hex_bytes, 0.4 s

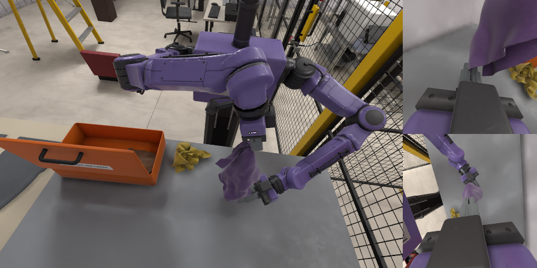R 160 382 273, 35 94 -5, -15 1 -99, 2. L 172 669 231, -91 27 -30, -31 0 95, 6. Base. Camera 1657, 4 78 62, 100 -4 0

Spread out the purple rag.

800800800800800800F97800800800800800800EDB800800800
